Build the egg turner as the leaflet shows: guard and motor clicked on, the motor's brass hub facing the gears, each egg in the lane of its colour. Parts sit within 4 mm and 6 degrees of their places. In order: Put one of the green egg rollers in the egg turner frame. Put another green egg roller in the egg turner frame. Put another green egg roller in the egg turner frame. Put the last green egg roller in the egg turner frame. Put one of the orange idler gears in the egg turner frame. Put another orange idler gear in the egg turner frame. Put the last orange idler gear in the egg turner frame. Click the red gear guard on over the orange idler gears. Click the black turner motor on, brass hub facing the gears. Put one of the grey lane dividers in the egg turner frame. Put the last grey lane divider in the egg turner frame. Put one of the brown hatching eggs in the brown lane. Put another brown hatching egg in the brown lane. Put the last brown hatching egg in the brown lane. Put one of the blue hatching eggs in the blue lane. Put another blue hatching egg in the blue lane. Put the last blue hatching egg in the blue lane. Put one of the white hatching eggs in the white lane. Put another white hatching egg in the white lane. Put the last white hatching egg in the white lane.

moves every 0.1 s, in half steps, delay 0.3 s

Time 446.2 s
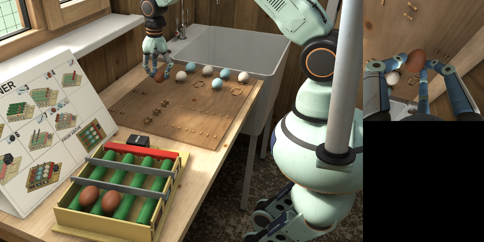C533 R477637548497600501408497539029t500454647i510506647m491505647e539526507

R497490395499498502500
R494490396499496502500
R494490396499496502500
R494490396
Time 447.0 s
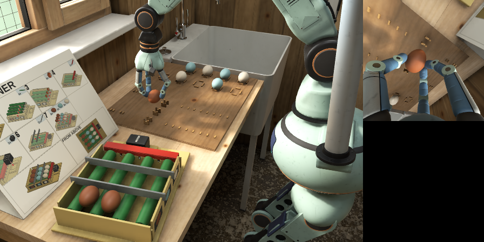C533 R475632499494600500406495535029t500454647i510506647m491505647e543513483

R497490395499498502500
R496490397499496504500
R494490396
R494492396497498501500
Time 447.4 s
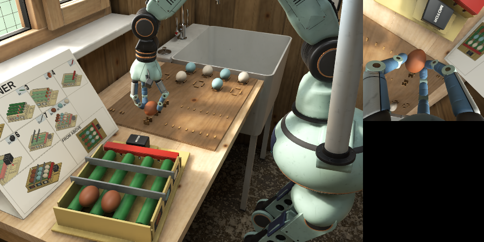C533 R474630476493600501406493532029t500454647i510506647m491505647e544511473

R495492394497498501500
R496490397499496502500
R495490394499496502500
R494490396499496502500
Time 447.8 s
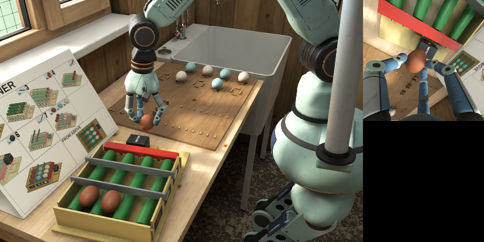C533 R473628456491600500405492531029t500454647i510506647m491505647e545511466

R495490394
R494490396497498501500
R495492394499496504500
R494492396
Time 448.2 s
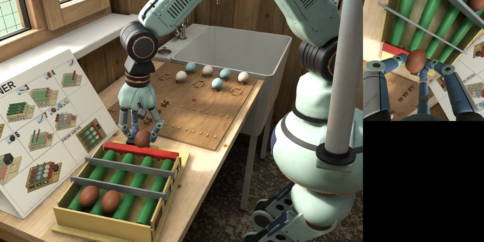C533 R472626433490600500405490528029t500454647i510506647m491505647e544512457

R497490395499498502500
R494494396497496501500
R496514416
R497534437499498502500
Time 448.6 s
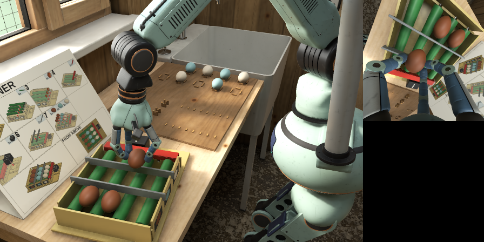C533 R470624410488599500404489526029t500454647i510506647m491505647e542516446

R498546465
R500546489
R502530501
R500510500
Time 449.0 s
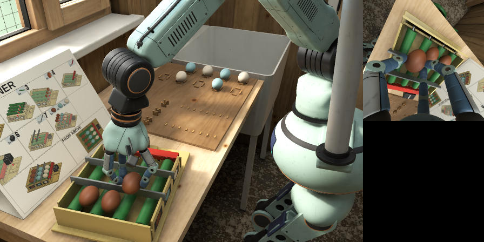C533 R470627391488599499404488525029t500454647i510506647m491505647e539523436

R500502500
hold
hold
R500518500
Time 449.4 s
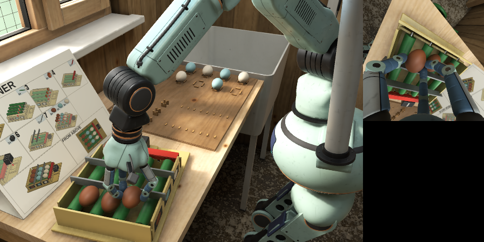C533 R470634390487599499404488525029t500454647i510506647m491505647e537526434

R500534500
R500534500
R500524500
R502512501
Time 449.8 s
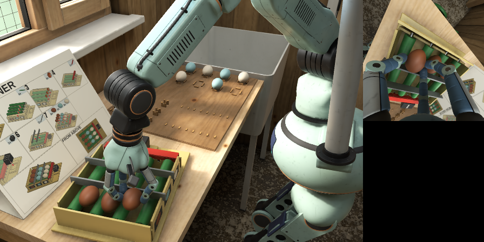C533 R470637390487599499404488525029t500454647i510506647m491505647e537526434

R501504503
hold
hold
Rt500491500i502501500m497501500
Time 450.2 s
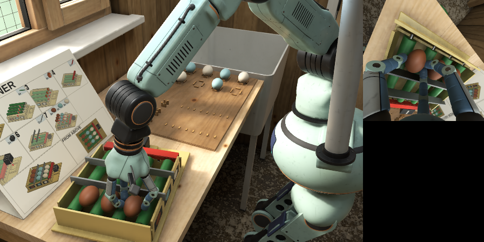C533 R470641390487599499404488525029t500454647i510505647m491505647e535529433

Rt500490500
Rt500490500i503501500m497502500
Rt500495500i502501500m497502500
Rt500501500m499501500
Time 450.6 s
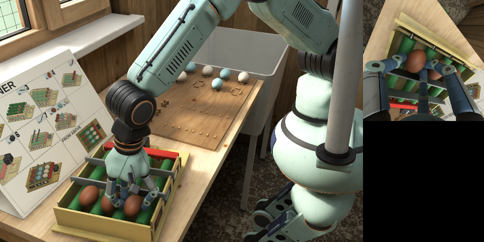C533 R470641390487599499404488525035t500447647i511506647m489506647e535529433

hold
hold
hold
hold
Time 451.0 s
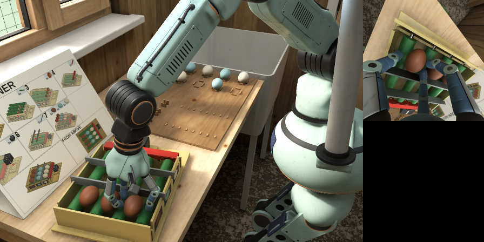C533 R470641390487599499404488525041t500444647i513507647m487507647e535529433

R500476500
R503452510
R516448540
R527460573499502497500
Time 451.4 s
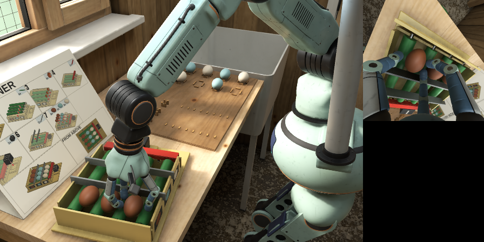C533 R470641390487599499404488525040t500445647i513507647m487507647e535529433

R533476592499504497500
R535488597501504498500
R537494600501504496500
R537496598
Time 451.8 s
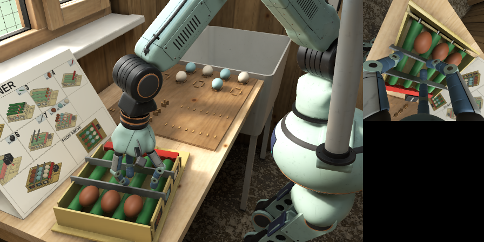C533 R474631401487599498404488525040t500445647i513507647m487507647e540520440

R537498600501502496500
R537500600501502496500
R537500600501504496500
R537500598
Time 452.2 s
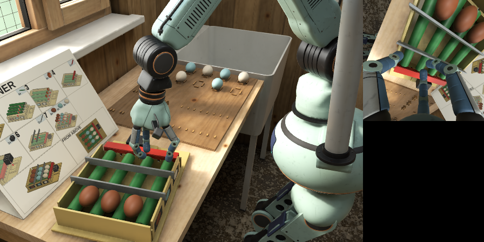C533 R482629422489599499404490527040t500445647i513507647m487507647e547511452

R537500600501502498500
R535498599501504496500
R535498599
R537500600501504496500
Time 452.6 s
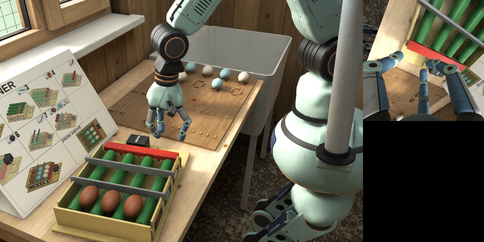C533 R490629444491600499405492529040t500445647i513507647m487507647e553505462

R537500598
R537500600501502498500
R537500600501502496500
R537500598503504497500
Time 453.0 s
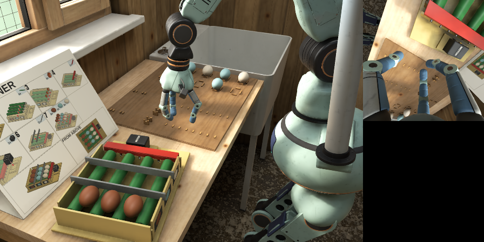C533 R498629466493600499405494532040t500445647i513507647m487507647e559502471

R535500597503504497500
R535500599
R535500599501502498500
R537500600501504496500
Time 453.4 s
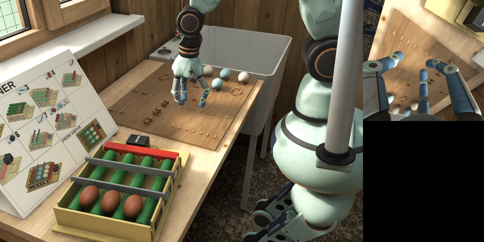C533 R506629488494600499406495534040t500445647i513507647m487507647e564500478

R535498599
R535498599503502497500
R536500602501504496500
R536502602
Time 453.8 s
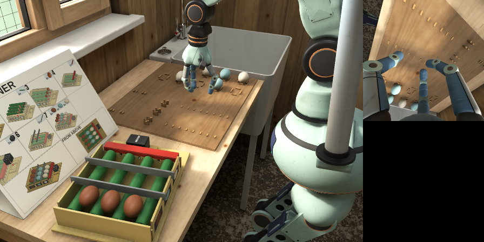C533 R515629512496600499407497536040t500445647i513507647m487507647e567500486

R536502602501502496500
R535504599503504497500
R534508597
R534514595501502496500
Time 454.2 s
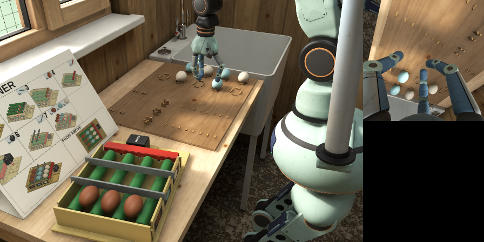C533 R522629531497600499407498537040t500445647i513507647m487507647e567501492

R529524585501502496500
R524534570
R517540548503502499500
R511540527
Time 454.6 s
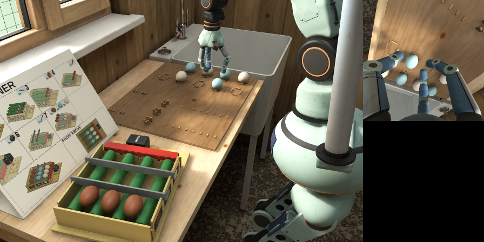C533 R530631552499600499408500539040t500445647i513507647m487507647e566505502

R505526510
R501510504
hold
hold
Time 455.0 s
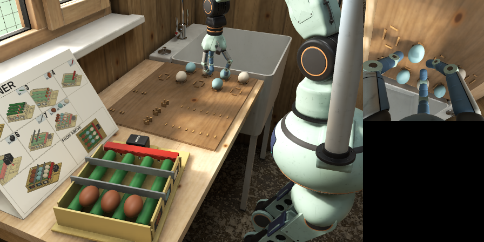C533 R534640561500600500408500540040t500445647i513507647m487507647e564512513

hold
R500524500
R500544500
R500546500
R500532500
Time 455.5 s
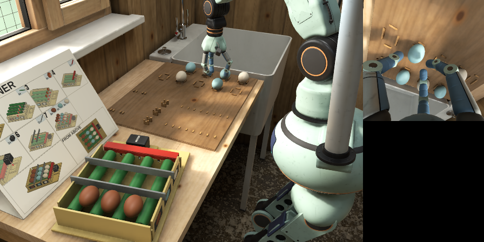C533 R533642562500600500408500540040t500445647i513507647m487507647e563513514

R501518498
hold
hold
hold
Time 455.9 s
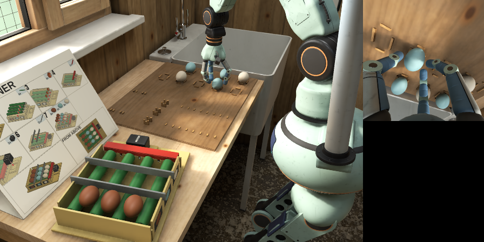C533 R533649562500600500408500540040t500445647i513507647m487507647e560516517

Rt500510500i497498500m503499500
hold
Rt500509500i496498499m503498500
Rt500509499i495498498m504498499
Rt500510499i495497498m504497499
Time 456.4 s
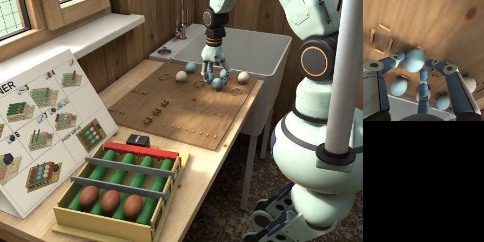C533 R533649561500600500408500540035t500451647i512506647m488507647e560516517

Ri495497497m504497498
Ri495496497m505496497
Rm505495497
Ri496495497m504494497
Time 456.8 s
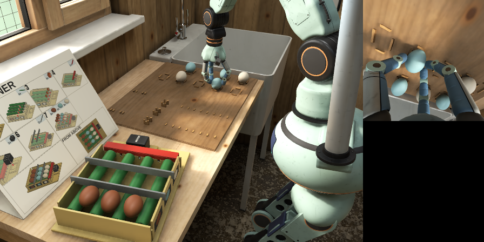C533 R534649561500600500408500540030t500454647i509506647m490506648e560516517

Ri496494497
hold
hold
hold
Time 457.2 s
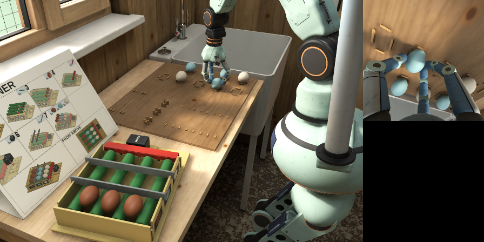C533 R534649561500600500408500540029t500454647i509505647m491505647e560516517

hold
R497492501
R497480501
R500470500
R503468499
R503480499
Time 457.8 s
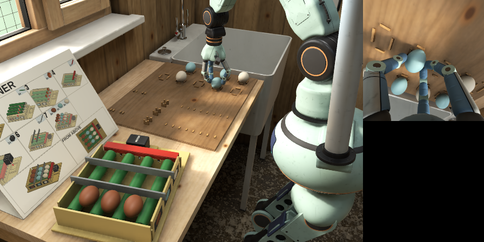C533 R533648562500600500408500540029t500453647i509505647m491505647e560516517

R500494500
hold
hold
R487484476
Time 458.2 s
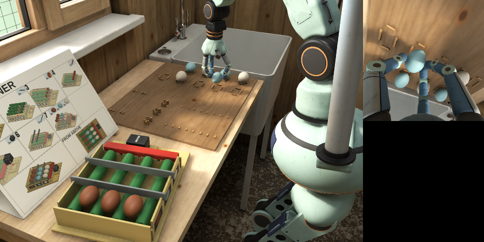C533 R534643561500600500408500540029t500453647i509505647m491505647e562513514

R471472449499498502500
R456474427
R448484414499496502500
R444488406499496502500
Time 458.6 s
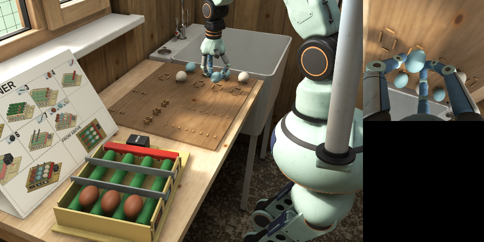C533 R531641558500600500408500540029t500453647i509505647m491505647e562512513

R445488404499496502500
R445488404499496504500
R445488404499496504500
R446488407
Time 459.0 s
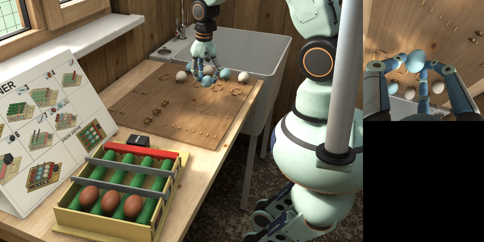C533 R520637540499600500407499538029t500453647i509505647m491505647e561508502

R444490406499496504500
R442490405
R444488406499496504500
R444486406
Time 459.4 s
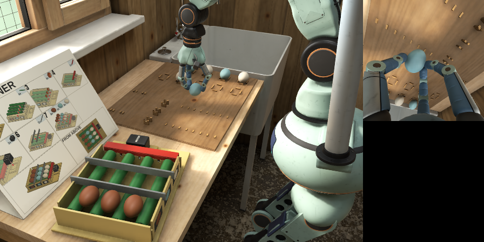C533 R508635519497600501407497536029t500453647i509505647m491505647e559505492

R445488404499496504500
R443490403
R442488405499496504500
R444488406499496504500
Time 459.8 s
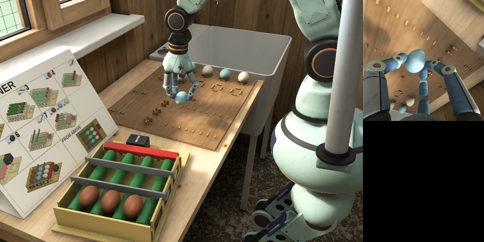C533 R496632498495600501406495533029t500453647i509505647m491505647e556505484

R446490407499496502500
R444490406499496502500
R446488407497496503500
R444488406497496503500
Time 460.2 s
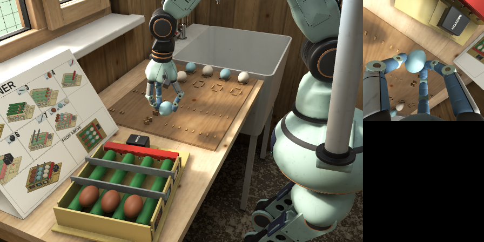C533 R484630477493600501405493530029t500453647i509505647m491505647e552506476

R445488409499496504500
R444488406499496504500
R444488406499496504500
R444490406499496502500
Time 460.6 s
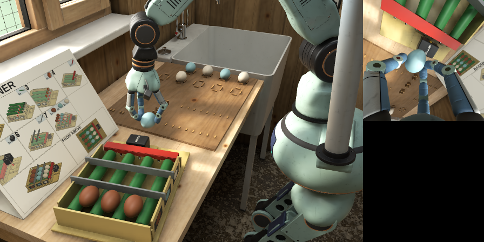C533 R472627457491600500404492528029t500453647i509505647m491505647e546510468

R444490406499496502500
R444490406499496504500
R445492409501496504500
R454510420
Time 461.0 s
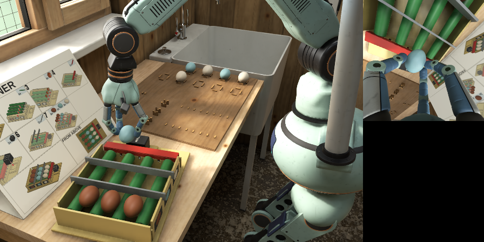C533 R460625436490599500404490525029t500453647i509505647m491505647e538516459

R466530439499498504500
R480544467
R493546491
R500530500
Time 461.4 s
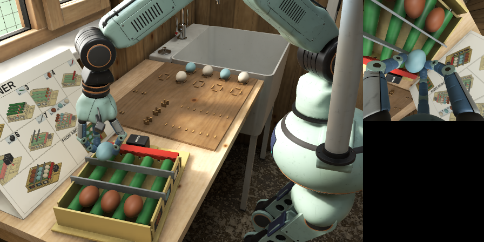C533 R448627417488599500403488523029t500453647i509505647m491505647e529529447

R502512501
hold
hold
R500500500
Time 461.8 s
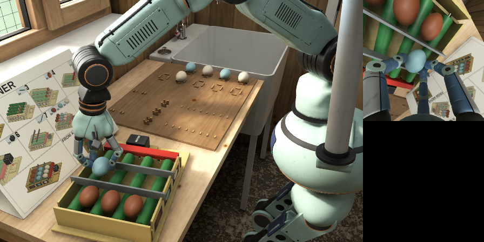C533 R447633415487599500403487523029t500453647i509505647m491505647e527532445

hold
R500504500
R499518502
R499532502500498500500
R500532500
R500524500
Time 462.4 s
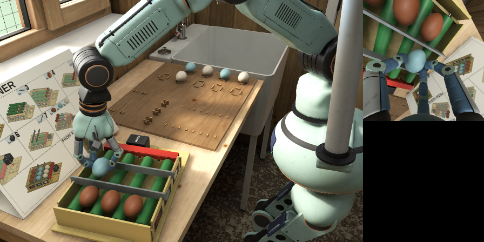C533 R447634415487599499403487523029t500453647i509505647m491505647e527532445

R500512500
R500504500
hold
hold
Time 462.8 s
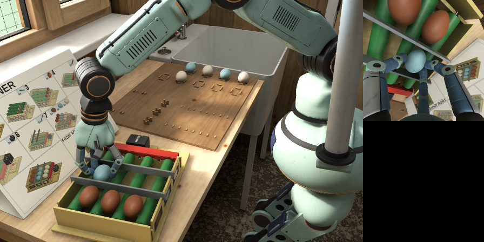C533 R447640415487599499403487522029t500453647i509505647m491505647e525535445

Rt500490500i503501500m497501500
hold
Rt500490500i503502500
Rt500494499i503502500m497502500
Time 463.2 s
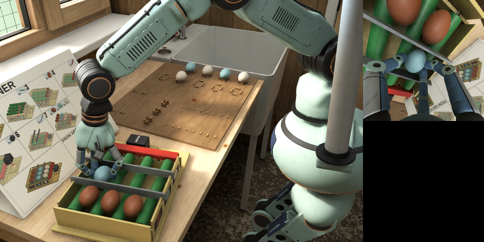C533 R447641415487599499403487522029t500453647i509505647m491505647e525535445

Rt500500499
Rt500503500i501501500m499501500
hold
Rt500502500
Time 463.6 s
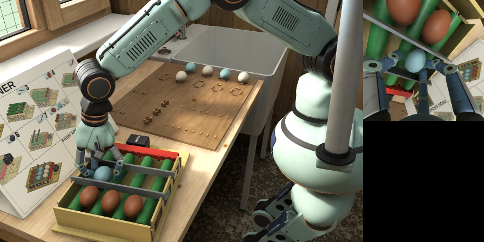C533 R447641415487599499403487522041t500442647i512507646m488506647e525535445

hold
hold
R500474500
R504450506
R520446535501502498500
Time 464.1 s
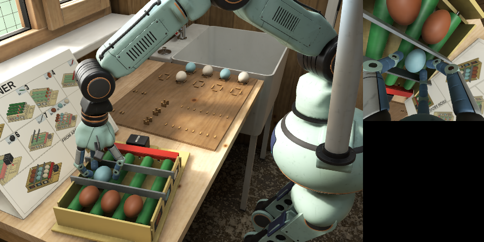C533 R447641415487599499403487522041t500445647i513507646m487507647e525535445

R537458564
R547476583499502497500
R552490593499504497500
R552498593501504496500
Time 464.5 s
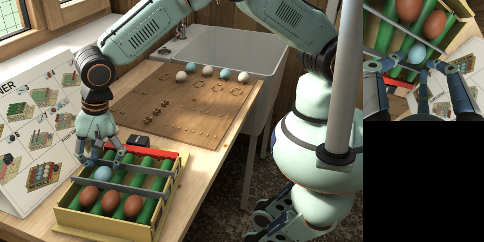C533 R449633418487599500403488522040t500446647i513507646m487507647e529530447

R554500593501504496500
R554500593
R552498593501502498500
R553498595501504496500
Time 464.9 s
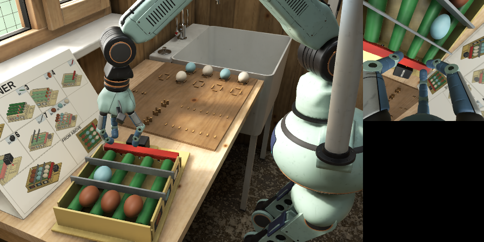C533 R460629437488599499404489524040t500446647i513507646m487507647e536518458

R552500593501504496500
R552500593501504496500
R553500591
R553500591501502498500
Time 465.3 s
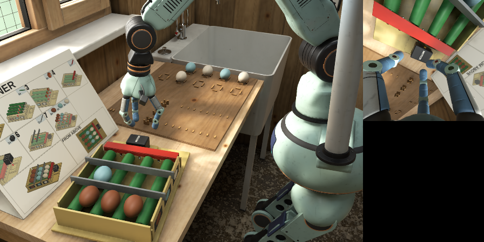C533 R472629458490599499404490527040t500446647i513507646m487507647e544511467

R553500591501504496500
R550500592501504496500
R552500593501504496500
R552500593
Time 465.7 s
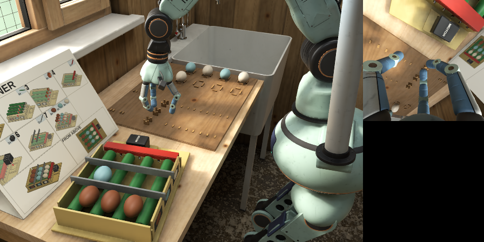C533 R483629478491600499405492529040t500446647i513507646m487507647e551506476

R553500591501502498500
R553500591501504496500
R552498593501504496500
R552498593501504496500
